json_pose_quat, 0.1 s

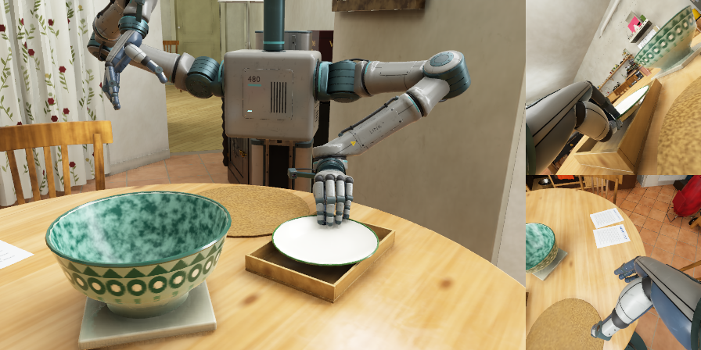R 470 -212 1005, 17 57 -80, 52 -74 -42, 93, tips 15 -10 122, 21 103 119, 4 105 123, -13 105 119, -28 101 98. L 561 208 779, 69 9 -72, -71 -7 -70, 0, tips 15 -40 122, 21 -51 120, 3 -53 122, -13 -54 119, -28 -51 106. Camera 1407 278 1146, -93 -21 -31, -22 97 0
{"right": {"position": [0.470, -0.212, 1.005], "rotation": [0.268, -0.919, -0.238, -0.162], "gripper": 0.093, "thumb": [0.015, -0.010, 0.122], "index": [0.021, 0.103, 0.119], "middle": [0.004, 0.105, 0.123], "ring": [-0.013, 0.105, 0.119], "little": [-0.028, 0.101, 0.098]}, "left": {"position": [0.561, 0.208, 0.779], "rotation": [0.286, -0.689, 0.619, -0.244], "gripper": 0.000, "thumb": [0.015, -0.040, 0.122], "index": [0.021, -0.051, 0.120], "middle": [0.003, -0.053, 0.122], "ring": [-0.013, -0.054, 0.119], "little": [-0.028, -0.051, 0.106]}}

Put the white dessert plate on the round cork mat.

{"left": {"position": [0.561, 0.209, 0.780], "rotation": [0.284, -0.691, 0.617, -0.245], "thumb": [0.022, -0.079, 0.095], "index": [0.019, -0.031, 0.109], "middle": [0.005, -0.041, 0.116], "ring": [-0.012, -0.047, 0.117], "little": [-0.027, -0.050, 0.106]}}
